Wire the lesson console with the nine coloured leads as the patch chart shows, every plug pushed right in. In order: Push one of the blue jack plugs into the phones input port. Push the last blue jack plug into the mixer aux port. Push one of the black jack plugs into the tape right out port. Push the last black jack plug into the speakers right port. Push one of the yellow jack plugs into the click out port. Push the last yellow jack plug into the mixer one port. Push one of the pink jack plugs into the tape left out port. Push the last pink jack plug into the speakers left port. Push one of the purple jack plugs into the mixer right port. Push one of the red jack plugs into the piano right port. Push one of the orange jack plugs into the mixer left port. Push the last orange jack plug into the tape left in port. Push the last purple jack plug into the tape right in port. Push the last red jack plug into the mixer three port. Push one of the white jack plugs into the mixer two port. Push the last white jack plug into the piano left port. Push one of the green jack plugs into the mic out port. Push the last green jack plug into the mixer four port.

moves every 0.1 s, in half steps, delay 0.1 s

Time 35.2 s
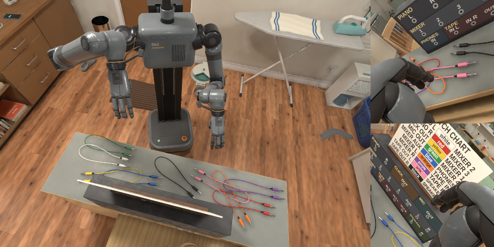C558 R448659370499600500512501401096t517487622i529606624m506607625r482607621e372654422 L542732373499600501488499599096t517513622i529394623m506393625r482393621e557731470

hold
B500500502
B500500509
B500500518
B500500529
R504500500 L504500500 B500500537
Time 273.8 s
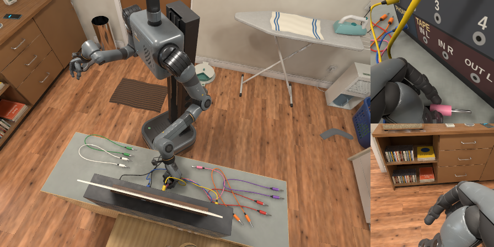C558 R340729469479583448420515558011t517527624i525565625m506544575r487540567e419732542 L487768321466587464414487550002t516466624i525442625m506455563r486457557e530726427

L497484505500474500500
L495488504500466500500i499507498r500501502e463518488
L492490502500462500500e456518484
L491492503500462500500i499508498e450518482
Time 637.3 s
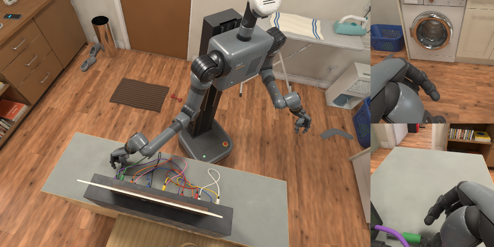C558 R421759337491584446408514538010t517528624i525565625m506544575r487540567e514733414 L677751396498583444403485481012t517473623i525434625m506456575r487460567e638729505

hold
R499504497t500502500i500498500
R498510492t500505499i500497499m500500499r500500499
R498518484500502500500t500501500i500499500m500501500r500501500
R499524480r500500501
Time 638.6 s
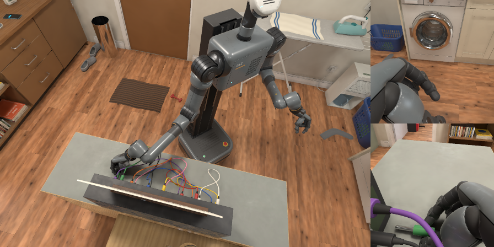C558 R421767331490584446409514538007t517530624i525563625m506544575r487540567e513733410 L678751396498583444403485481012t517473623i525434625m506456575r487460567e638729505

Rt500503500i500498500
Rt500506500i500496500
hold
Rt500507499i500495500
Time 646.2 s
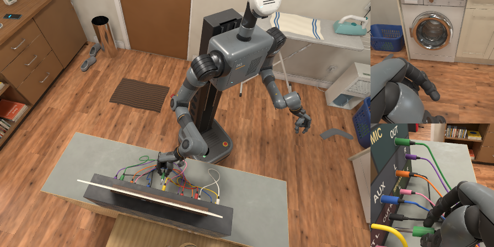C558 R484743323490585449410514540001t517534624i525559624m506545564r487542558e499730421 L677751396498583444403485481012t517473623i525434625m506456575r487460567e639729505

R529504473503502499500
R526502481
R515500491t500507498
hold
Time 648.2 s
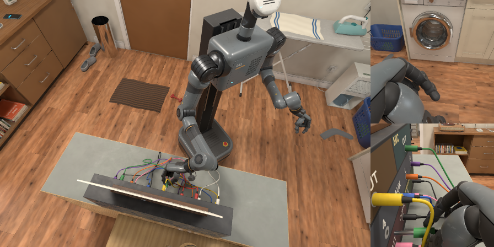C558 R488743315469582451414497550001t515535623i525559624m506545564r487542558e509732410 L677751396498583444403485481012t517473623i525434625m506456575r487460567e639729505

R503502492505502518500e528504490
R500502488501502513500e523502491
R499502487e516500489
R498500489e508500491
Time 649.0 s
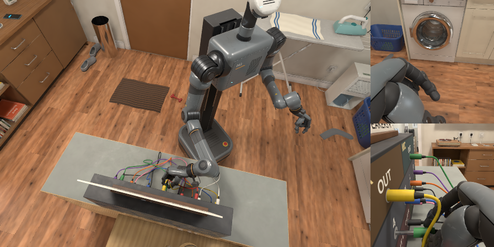C558 R487743311461579453415488552001t515535623i525559624m506545564r487542558e515732407 L677751396498583444403485481012t517473623i525434625m506456575r487460567e639729505

R499500494
R498502489
R499502487
R498502489e512500493
hold
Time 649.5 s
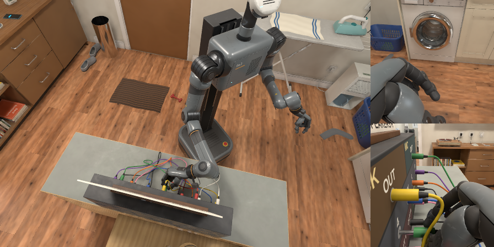C558 R487744310461579453415488552000t515535623i525559624m506545564r487542558e515732405 L677751396498583444403485481012t517473623i525434625m506456575r487460567e639729505

R500500496502498501500t502507498
Rt503508498i499492498r500501499
R499502497500500500500t503510497i499491497
Rt503513496i499487495
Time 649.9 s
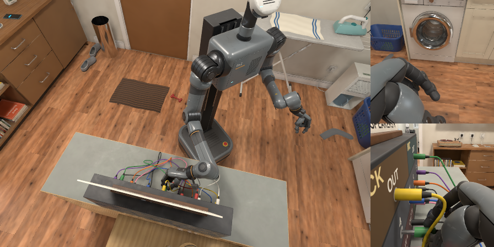C558 R487744309461579454415488551000t515536623i525559625m506545564r486543558e516732405 L677751396498583444403485481012t517473623i525434625m506456575r487460567e639729505

Rt504519493i498481492
R499500494t504520493i498480492m500500499
R498500492r500500499
R500500488t505519493
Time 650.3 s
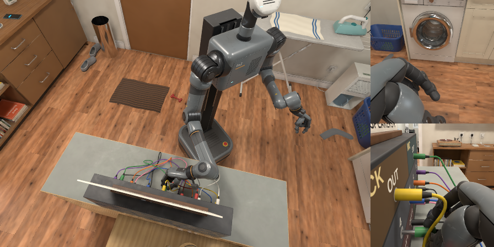C558 R487744309460579454415488551000t514538623i525559625m506545564r486543557e516732404 L677751396498583444403485481012t517473623i525434625m506456575r487460567e639729505

R500502486i498479491
R501502484
Rt507514495i499484493
R498504489t506508498i499489496m500500501r500500501
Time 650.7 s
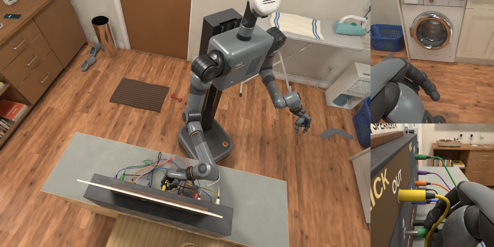C558 R487743308460579453415488552000t513542622i524556624m506545564r486543556e516731403 L678751397498583444403485481012t517473623i525434625m506456575r487460567e639729505

Rm500499502r500499502
Rt504505499i499491497m500499503
Rt504502500i500495498m500499503r500499503
R497506493
Rm500500503r500499503
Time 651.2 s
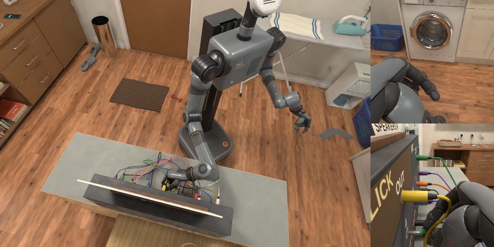C558 R487743307460579453415488551000t515541622i524557624m506544567r487542559e516731403 L678751397498583444403485481012t517473623i525434625m506456575r487460567e638729505

R499504494
hold
R499504494r500500501
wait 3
R498502496
R498500496
R499500497r500500499
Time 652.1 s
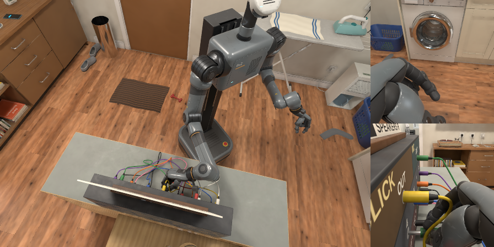C558 R487742307461579453415488551000t516542622i524556624m506544569r487541562e516731402 L678751396498583444403485481012t517473623i525434625m506456575r487460567e639729505

R499500497
R499498497m500500499
Rt501499500i500498499m500500501r500500501
Rt500493501i500503501m500500504r500500504
R501500498t500489501i500507501m500500506r500499505
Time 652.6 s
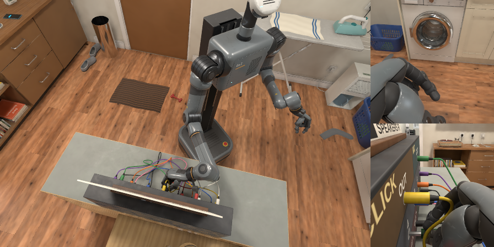C558 R487742307461579453415488551000t517541622i524555624m506544570r487541562e516731402 L677751396498583444403485481012t517473623i525434625m506456575r487460567e639729505

Rt500489501
Rt500492501i500505501
Rt500494501i500502501
Rt501496501
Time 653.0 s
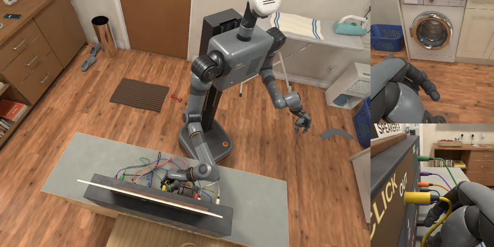C558 R487742307461579453415488551005t516531623i525562625m506544575r487540566e516731402 L677751396498583444403485481012t517473623i525434625m506456575r487460567e639729505

Ri500499500
hold
hold
R498500506499502494500t500500499
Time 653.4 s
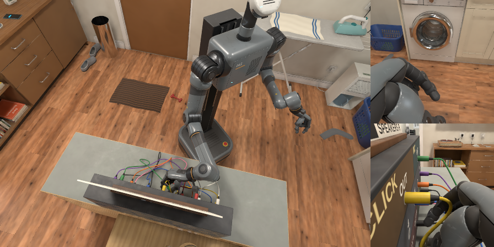C558 R487742307461579453415488551008t517528624i525562625m506544575r487540566e516731402 L677751396498583444403485481012t517473623i525434625m506456575r487460567e639729505

R497502512497502491500
R498504518494502487500t500501500
R498504522493504486500
R497504524494504484500
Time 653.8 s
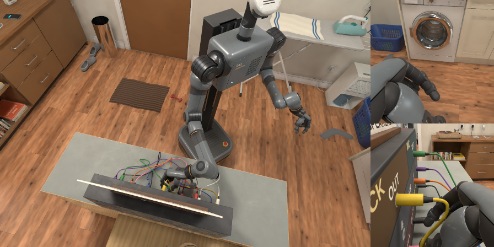C558 R487743310467581451415498553007t517529624i525562625m506544575r487540566e517732406 L677751396498583444403485481012t517473623i525434625m506456575r487460567e639729505

R496504521495504485500t500502500
R496506517496504488500
R499510513497504491500
R499512509497502491500
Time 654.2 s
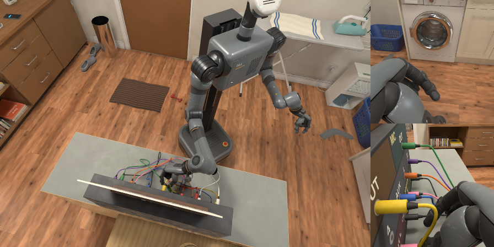C558 R486744313473582449417507555006t517530624i525562625m506544575r487540566e519733408 L677751396498583444403485481012t517473623i525434625m506456575r487460567e639729505

R498508506497502493500
R500504504
hold
hold
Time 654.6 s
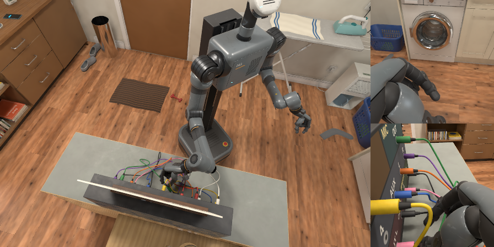C558 R486745314476582448418511556006t517531624i525562625m506544575r487540566e520734410 L677751396498583444403485481012t517473623i525434625m506456575r487460567e639729505

hold
R499498509
R498494518
R497490534
R497488546
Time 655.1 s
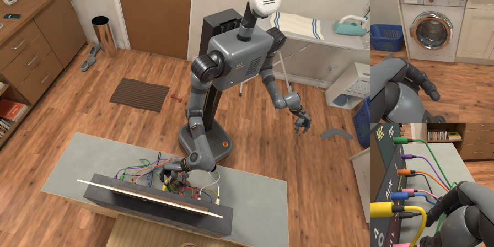C558 R486744318476582448418511555006t517531624i525562625m506544575r487540566e520734414 L677751396498583444403485481012t517473623i525434625m506456575r487460567e639729505

R494488546500496500500e490502546
R491488540501490498500e482500546
R485492531503480499500
R480496520503470499500
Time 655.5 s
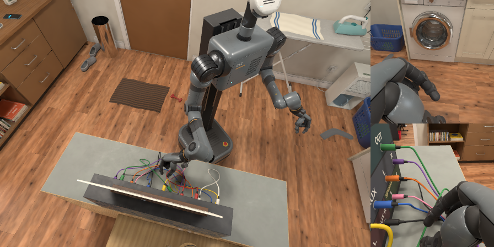C558 R484742327480582447413511549006t517531624i525562625m506544575r487540566e516734424 L678751396498583444403485481012t517473623i525434625m506456575r487460567e638729505

R476496515504466498500e452490552
R477494514504466498500e433482552
R477494514503464499500e428476553
R477496514504464498500e442476553
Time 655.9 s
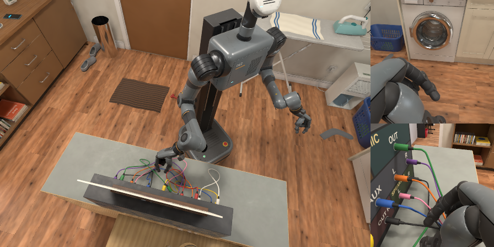C558 R480741330495584446404510525006t517531624i525562625m506544575r487540566e504731435 L677751396498583444403485481012t517473623i525434625m506456575r487460567e638729505

R477496514504464498500e458476551
R477494514504464498500e467476548
R478494512503464499500e468474546
R477494514503464499500e467470543
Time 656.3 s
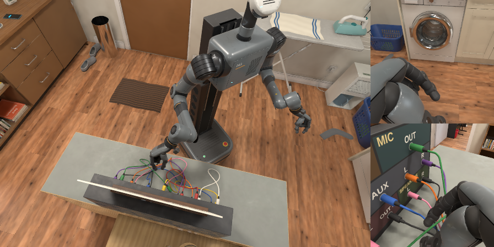C558 R476741333510585449401511499006t517531624i525562625m506544575r487540566e496725445 L678751396498583444403485481012t517473623i525434625m506456575r487460567e639729505

R475496513504464498500e469468542
R477496514504466498500e469468537
R478496512503466499500e467466536
R481496511503468499500
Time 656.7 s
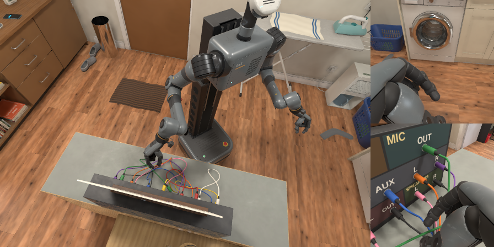C558 R472740336524586455404512473006t517531624i525562625m506544575r487540566e489718453 L677751396498583444403485481012t517473623i525434625m506456575r487460567e639729505

R485496509503474499500
R490496505501482498500
R493498503
R497500501500498500500
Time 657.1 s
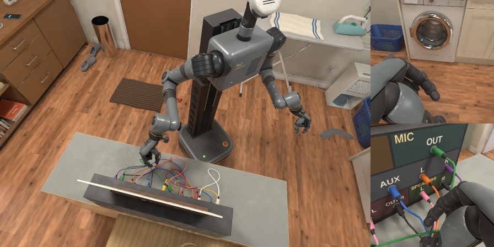C558 R469739337530586460409513460006t517531624i525562625m506544575r487540566e485714457 L677751396498583444403485481012t517473623i525434625m506456575r487460567e639729505

hold
hold
R508508491505498503500t500501500i500499500
R516516479507496507500
R525524464512494510500
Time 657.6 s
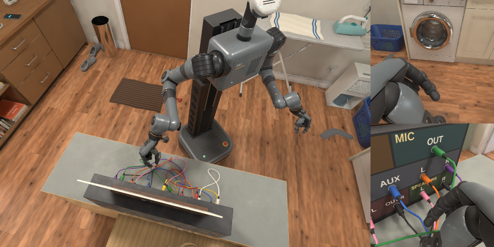C558 R470741336529588462410512459005t517531624i525561625m506544575r487540566e484715454 L677751396498583444403485481012t517473623i525434625m506456575r487460567e639729505

R534532455517492514500
R539534451518490516500e477508428
R539534451518490516500
R534534455517490514500
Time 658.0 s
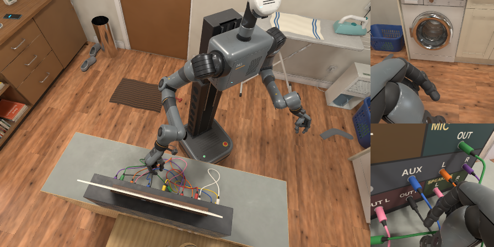C558 R477747327521594474411508455004t517532624i525561625m506544575r487540566e480717439 L677751396498583444403485481012t517473623i525434625m506456575r487460567e639729505

R529532462516492513500
R522528474512496510500
R515526484509498508500
R511524490507500507500
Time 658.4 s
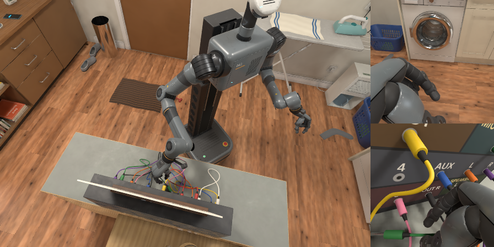C558 R483754320513598486413505452004t517532624i525561625m506544575r487540566e480719429 L677751396498583444403485481012t517473623i525434625m506456575r487460567e638729505

R510522492507500507500
R509518494506500506500
R505512496502500504500
R503508499
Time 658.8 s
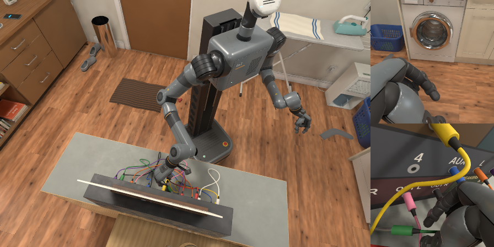C558 R484759319508599490412503452004t517532624i525561625m506544575r487540566e481720425 L677751396498583444403485481012t517473623i525434625m506456575r487460567e638729505

hold
hold
hold
R499500497
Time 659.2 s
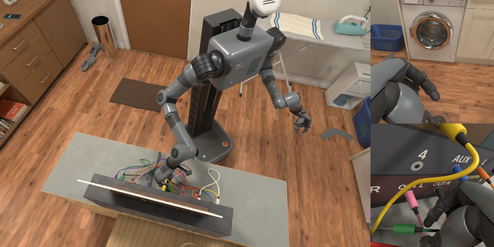C558 R484759319508599490412502452004t517532624i525561625m506544575r487540566e481720425 L677751396498583444403485481012t517473623i525434625m506456575r487460567e639729505

R500502496
R504504493t500501500
R505504492t500501500
R504504491
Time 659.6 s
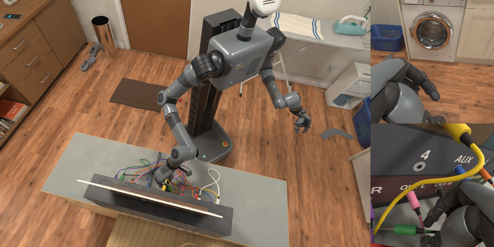C558 R485760318508599490412502452004t517532624i525561625m506544575r487540566e481720424 L677751396498583444403485481012t517473623i525434625m506456575r487460567e639729505

R503502492
Ri500501500
hold
hold
